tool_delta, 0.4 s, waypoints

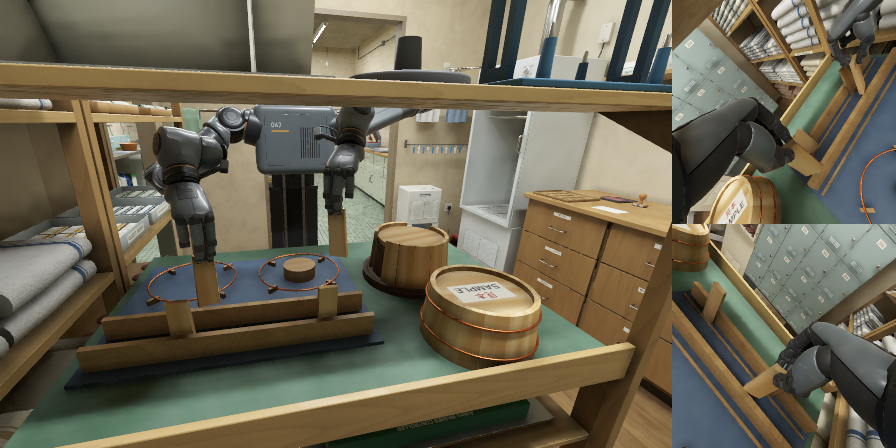R -249 241 533, 1 100 -3, 51 -3 -86, 6, tips 17 34 123, 24 56 124, 6 55 124, -13 42 57. L 1 172 629, -2 100 -6, 23 6 97, 6, tips 17 -36 123, 24 -57 125, 6 -58 124, -13 -42 57. Base. Camera 1227, 0 32 95, 100 -1 0

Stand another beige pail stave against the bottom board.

R610498499500502468494t502515495i499493497m500494497r500499500 L433600473498501520494t502485494i499509497m500505497r500500500 B500500500
